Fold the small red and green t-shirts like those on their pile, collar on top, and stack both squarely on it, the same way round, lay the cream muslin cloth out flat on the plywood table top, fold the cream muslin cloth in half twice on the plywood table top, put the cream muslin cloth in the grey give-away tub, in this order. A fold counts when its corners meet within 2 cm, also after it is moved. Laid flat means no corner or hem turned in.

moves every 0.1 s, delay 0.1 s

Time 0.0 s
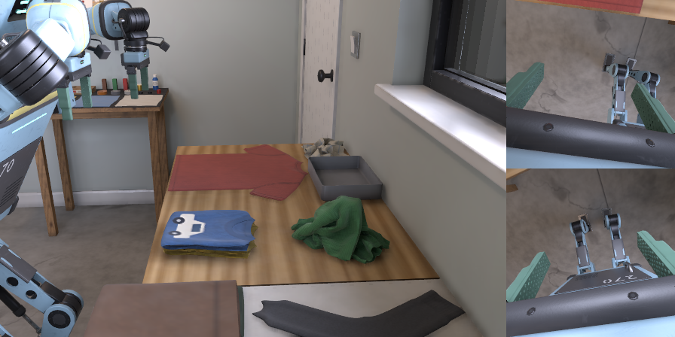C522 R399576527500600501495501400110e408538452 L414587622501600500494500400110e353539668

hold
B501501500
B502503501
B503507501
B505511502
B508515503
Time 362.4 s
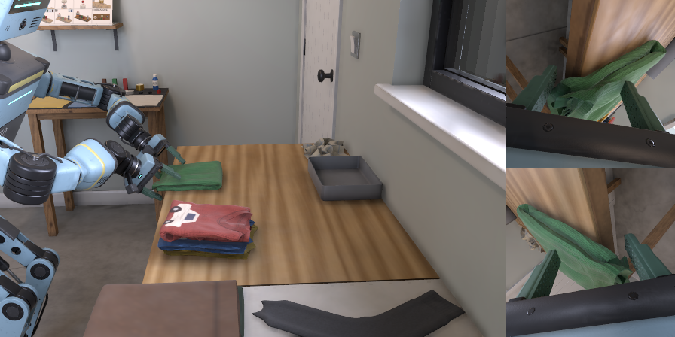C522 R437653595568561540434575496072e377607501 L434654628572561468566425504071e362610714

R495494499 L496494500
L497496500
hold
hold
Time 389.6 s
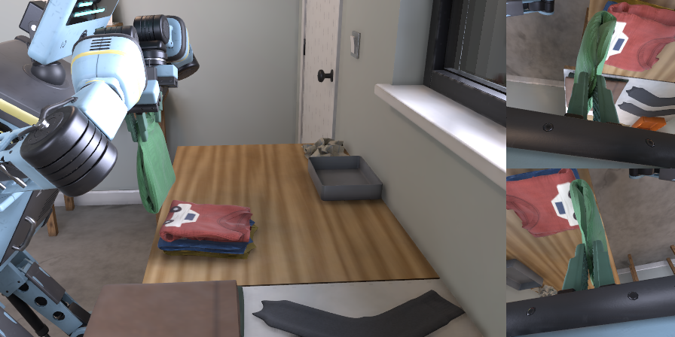C522 R441583499504593536400504503008e440557407 L442584531502594465600497498008e446560622

R496500500 L496500500 B504500500
R497500500 L497500500 B503500500
R497499500 L496499500 B503500500
R498499500
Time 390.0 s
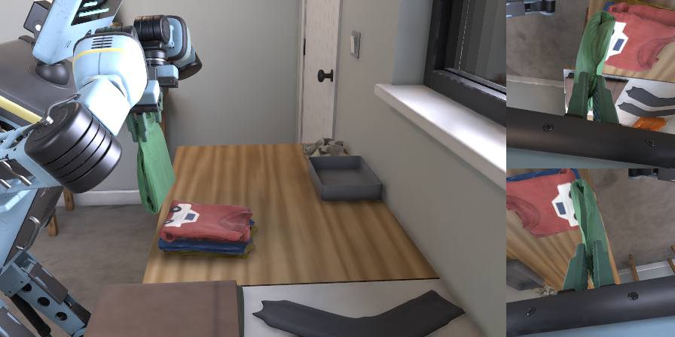C522 R442583499504593536400504502008e441557406 L442584531502594465600497498008e447560622

hold
hold
hold
hold
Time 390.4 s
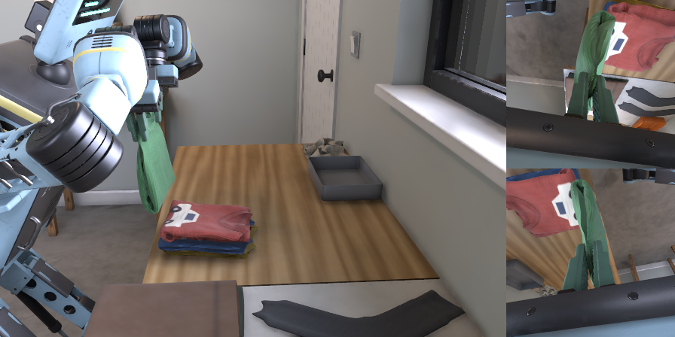C522 R441583499504593536400504502008e441557406 L442584531502594465600497498008e447560622

hold
R500503499500500502500 L500503499500500502500
R499506499500500504500 L499505499500500504500
R499507499500500505500 L499507499500500505500
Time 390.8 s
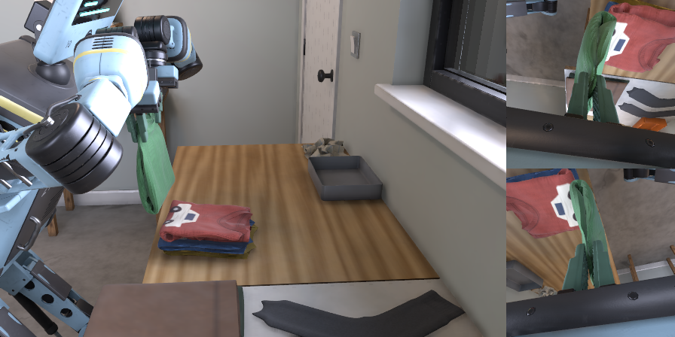C522 R441584499502593536400501502008e441558406 L442585531500594465600500498008e448561622

R498508499500500505500 L499508499500500505500
R498509499500500506500 L498509499500500505500
R499509499500500506500 L498510499500500506500
R499510499500499506500 L498511499500500506500
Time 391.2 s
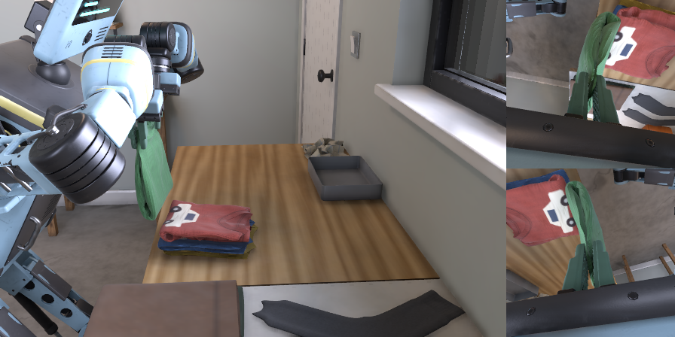C522 R441588498494593536400493502008e442562405 L441589531492593465600507498008e449565622

R499512499500499507500 L499511499500499507500
R500513499500500507500 L500512500500499507500
R501514499500500507500 L501514500500500507500
R505514500500500507500 L505515500500500507500
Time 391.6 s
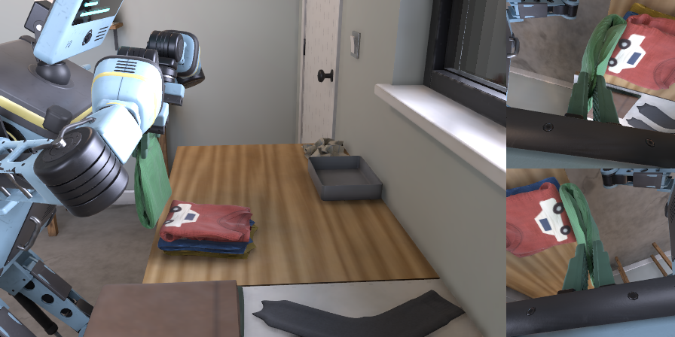C522 R441594498484592536402482501008e443567405 L441595530483592465598517499008e449570622

R510514500500500507500 L510514500500500507500
R514509500500500506500 L514508500500500506500
R517503500500500505500 L516502500500500505500
R519499500500500505500 L519499499500500505500
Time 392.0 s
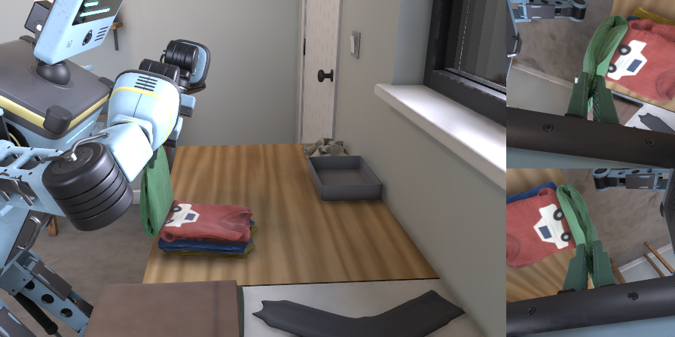C522 R446598498476590536404474501008e445571406 L447598530475590465596526499008e450574622

R521498500500500505500 L521499499500500505500
R523498500500500505500e505499508 L523499499500500505500
R523499500500500505500 L523498500500500505500e504500493
R522499500500500504500 L522498500500500505500e504498492
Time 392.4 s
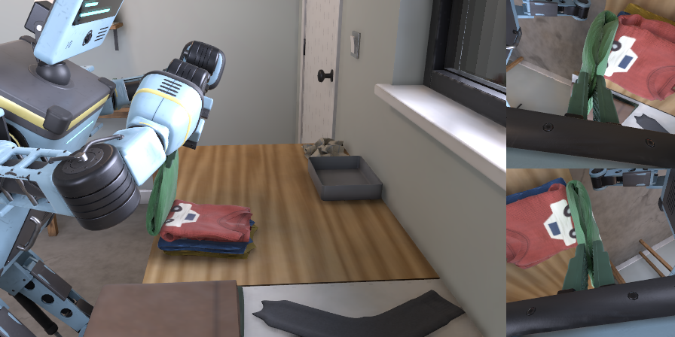C522 R456597498469588537406466501008e447572409 L456598530468588465594534499008e452576619

R521500500500500504500 L520499500500500505500
R520502500500500505500 L519502500500500505500
R518504500500500505500 L519504500500500505500
R517505500500500504500 L518505499500500504500
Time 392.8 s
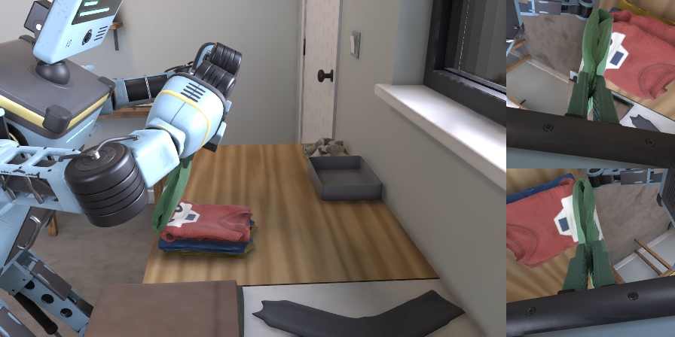C522 R465598498463585537409459501008e449574413 L465599530461585465591541499008e454577615

R516506500500500504500 L516506499500500504500
R515507500500500504500 L514507499500500504500
R514507500500500504500 L514507500500500504500
R513507501500500503500 L513506500499500503500
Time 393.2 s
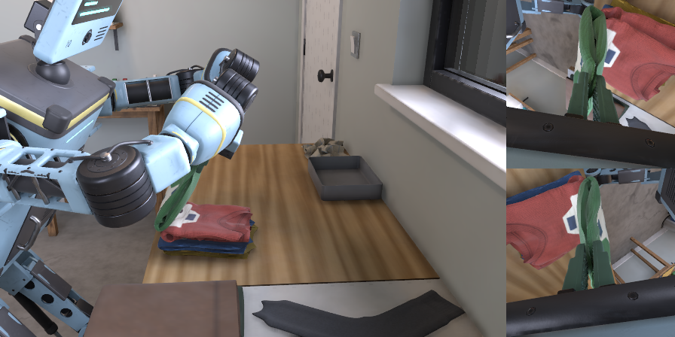C522 R471601497457583537411454501008e452576417 L472602530456583465589546499008e456579611

R511507500500500503500 L511506500500500503500
R506504500 L506504500
hold
hold
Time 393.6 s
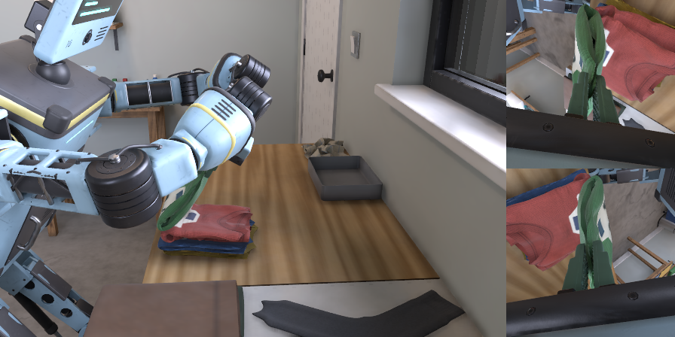C522 R474603497455581537413451501008e453577419 L475604530454582465587549499008e457580609

hold
hold
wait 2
R501501500 L501500500
R505503500500500501500 L506503500499500501500
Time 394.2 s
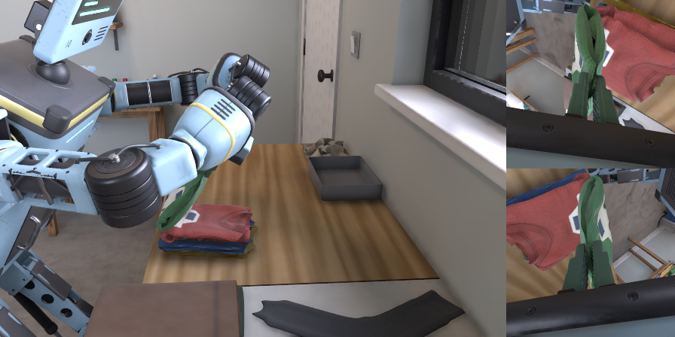C522 R474603497455582537412452501008e453577419 L475603530454582465587548499008e457580609

R510507500500500503500 L510507500499500503500
R513510500500500504500 L513510500500500504500
R514512500500500504500 L514511499500500503500
R514513500500500503500 L514513499500500503500
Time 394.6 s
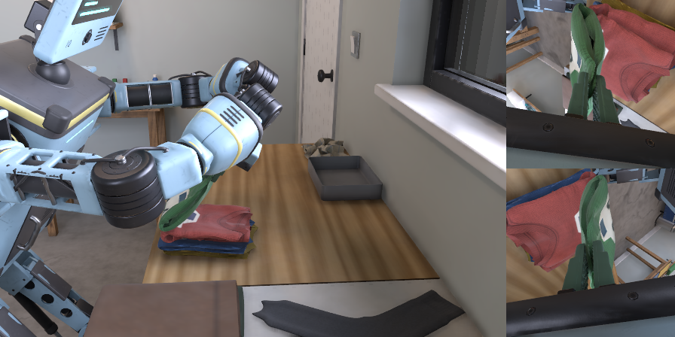C522 R479606497451579537415447501008e454579423 L480607530451580465585552499008e458582606

R514515500500500504500 L514515500500500504500
R514517500500500504500 L514517500500500504500
R514519500499500504500 L514519499500500504500
R512520500499500504500 L513520499500500504500
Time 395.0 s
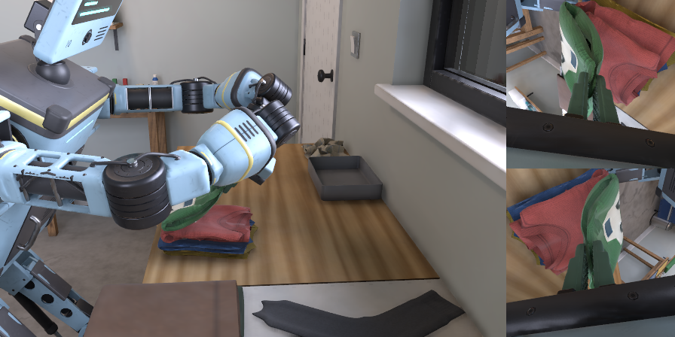C522 R485614497447576536418442501008e456583428 L486615530446577465582557499008e460585600

R511521501500500504500 L511520500500500504500
R509521500500501504500 L509520500500500504500
R508520500500501503500 L508520500500500504500
R506520500500500503500 L506520499500500503500
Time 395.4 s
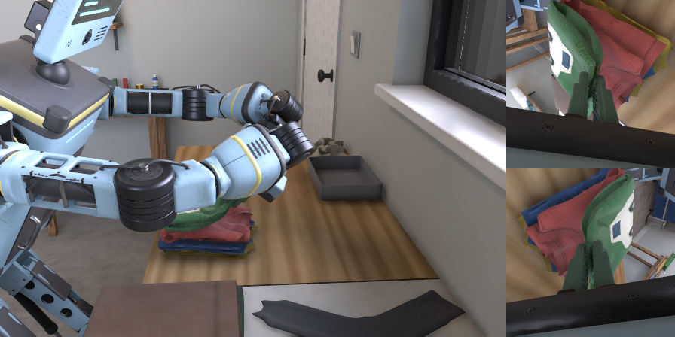C522 R490623497443573537422438502008e457587434 L490624530441573465578562499008e461589595

R504518500500500503500 L505518499500500503500
R503516500500500503500 L504516500500500503500
R503514500 L503514500
R502508500500500501500 L501508500500500501500
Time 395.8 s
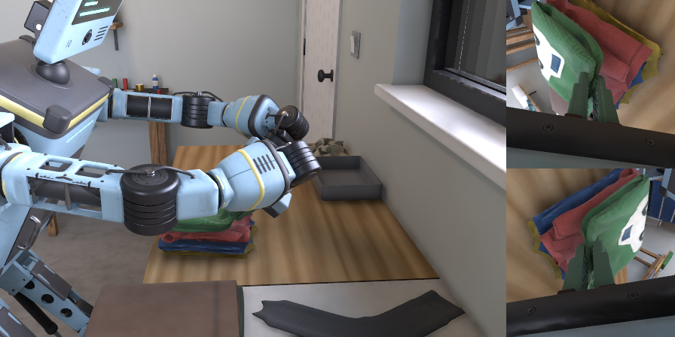C522 R491630497440571537424435501008e458591438 L492631530439571465576565499008e461593591

hold
hold
hold
hold
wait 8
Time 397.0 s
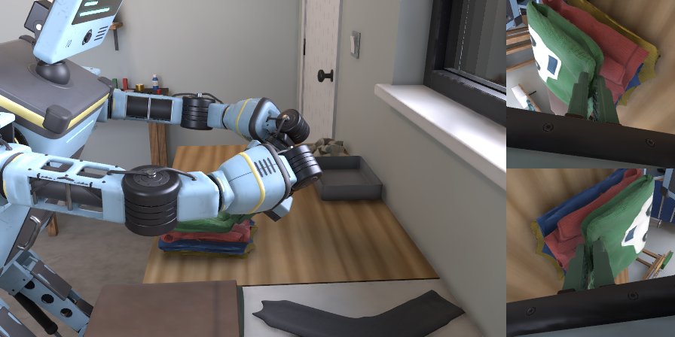C522 R491630497439571537425434501008e458591438 L492631530438571465576565499008e461593590

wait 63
R500501500 L500501500500500500496
R500501500500500500505 L500501500500500500506
R501501501 L501501500
R501501501500500500512 L501501500500500500513
R501501500 L502501500
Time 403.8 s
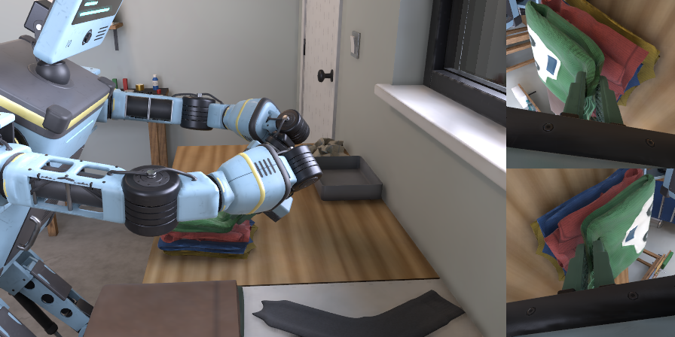C522 R491631497439571537425434501008e458591439 L492632530438571465576565499019e461593590

R502501499 L502500500
R504501500500500499500 L504500499500500499500
R506500500500500497510 L506500499500500497500
R509500500500500496500 L509500500500500496500
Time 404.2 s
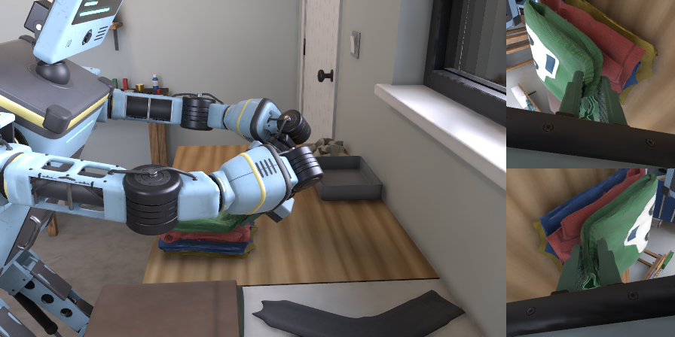C522 R493631497440571537424435501021e458591440 L493632529439571465576565499020e461592589

R511500500500500496500 L510500500500500496503
R512500500500500496500 L511500500500500496500
R512499500500500496500 L512500500500500496500
R511500500500500495500 L511500499500500495497
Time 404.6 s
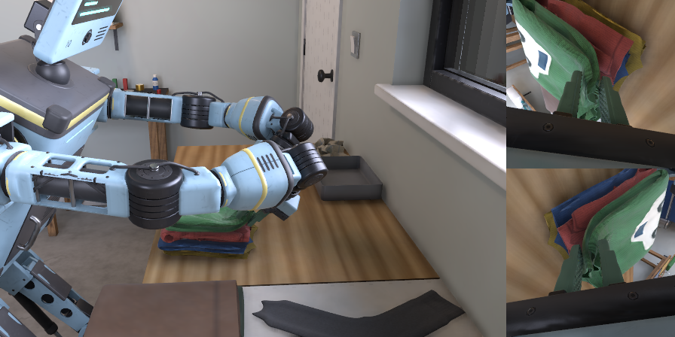C522 R497631497444575537420440501021e459589443 L498632530444575465580560499023e462590586

R510500500500500494500 L510500499500500494500
R510500500500500494500 L511499500500499494500
R511499500500500494500 L511499500500500494500
R511499500500500493500 L510499500500500494500
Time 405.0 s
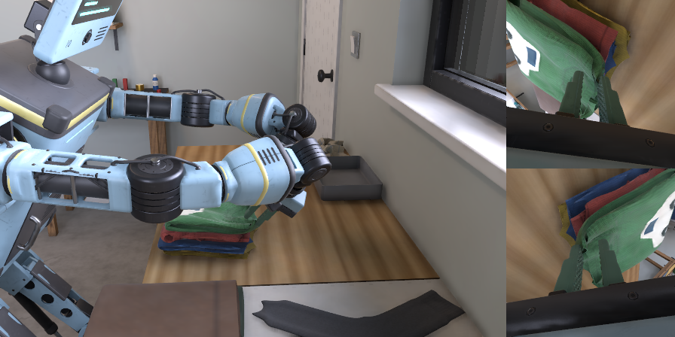C522 R502631497451579536415447501021e459587444 L503632529450579465585553499020e462588584

R510499500500500493500 L510499500500500494500
R510499500500500493500 L510499500500500493503
R510498500500500494500 L510499499500500493500
R510498500500500493500 L510498500499499493500
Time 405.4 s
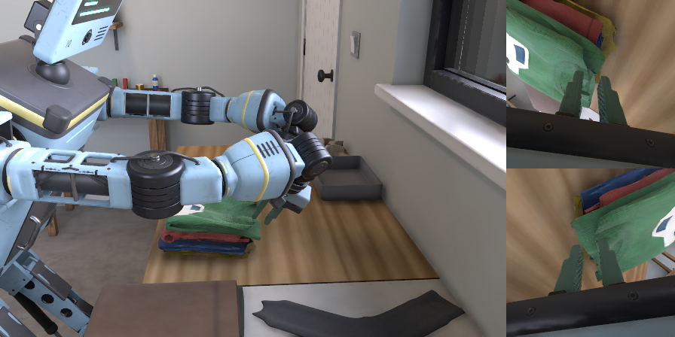C522 R506630497459584536410456501021e459586444 L507631529458584465590544499023e462587585

R510498500500500493500 L509497500499499493500
R509497500500500493500 L509497500500500493500
R508496500500500493500 L508496499500500493500
R507494500500500493500 L507494499500500493500
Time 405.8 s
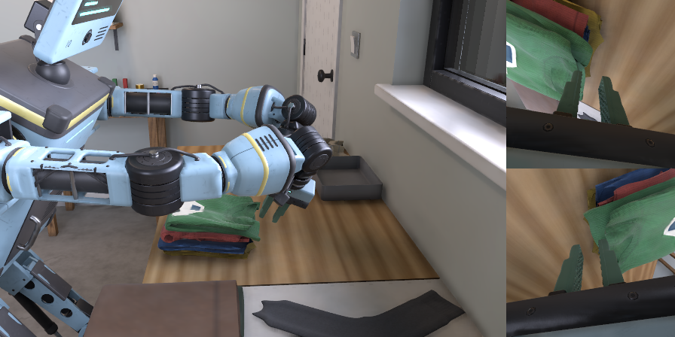C522 R511629497468588536406465501021e459584442 L511630529467587465594535498023e462585587

R506492500500500493500 L506492500500500493500
R506489500500501493500 L505490501500500493500
R505487500500501493500 L506487500500500493500
R505484500500500493500 L505484500500500493500
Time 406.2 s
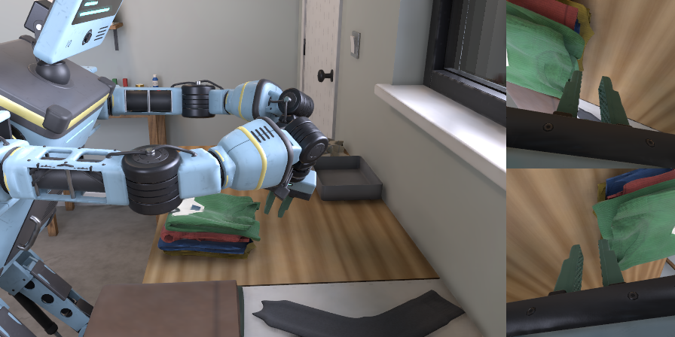C522 R513625497477590536403475502021e459581439 L514626529476590464597525498023e462583590

R504484499500500494500 L504484500500500494500
R502490500500500496500 L502490500500500496500
R501497500
hold
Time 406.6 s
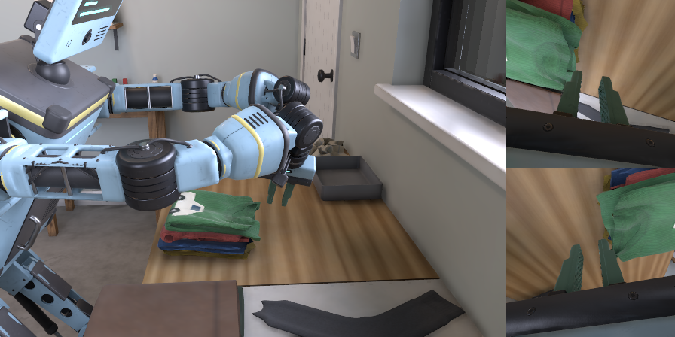C522 R515620497484592536402483502021e458579437 L515621529483592464598517498023e461580592

hold
R498502501500500503513 L498502500500500503511
R496504501500500506525 L496504500500500506523
R495506500500500507500 L496505500500500507500
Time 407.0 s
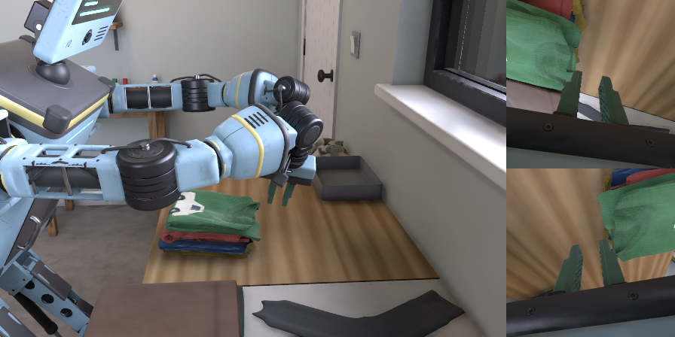C522 R514620497482591536402480502036e459579439 L515621529481592465598520498032e462581590

R495506500500500507514 L496506500500500507518
R495505500500500507500 L495506500500500507500
R495505500500500507512 L494506500500500507512
R495506500500500507500 L495505500500500507500
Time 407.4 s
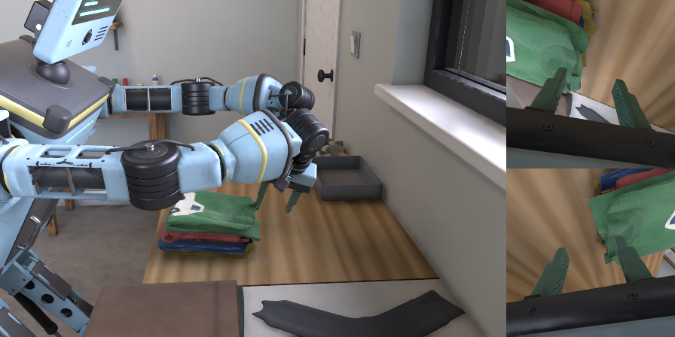C522 R512623497472589536405470502064e459581442 L512624529471589465595530499064e462582587

R495507500500500507504 L495506500500500507504
R495508500500499506500 L495508500500500506500
R495509500500500505504 L495509500500500505504
R495510500500500505500 L495510500500500505500
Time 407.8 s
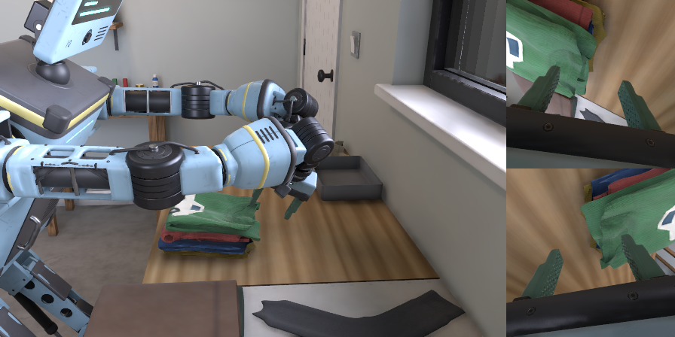C522 R510626497464586536408460501078e460583446 L510627529463586464592539499078e462585584

R495510500500500505504 L495510500500500505505
R494511500500500505500 L495511500500500505500
R494512500500500505505 L495512500500500505504
R494511500500500505500 L494511500500500505500
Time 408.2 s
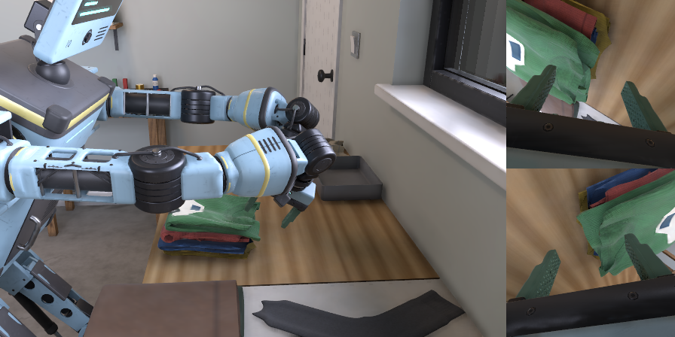C522 R507631497457583537411454501087e460586448 L508632529456583464589546499087e462587581

R494510500500500505504 L494510500500500505504
R494509500500500505500 L494509500500500505500
R493508500500500505504 L493508500500501505504
R493505500500500505500 L493505501501500505500
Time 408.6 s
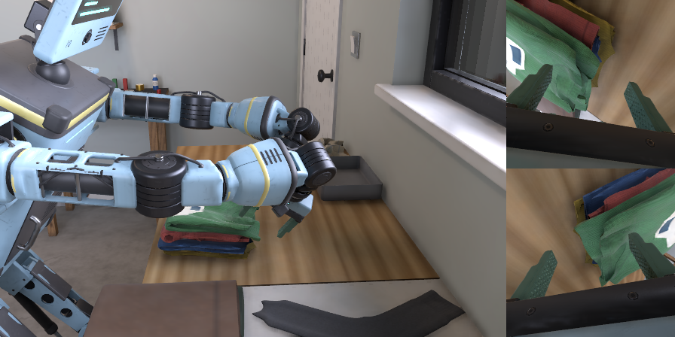C522 R505635497451579537415447501095e459589450 L505636529450579464585553499095e462590579

R493503500500500505500 L493503500501500505500
R493501500 L493501500
R492501500 L492500500
R492500500 L492500501
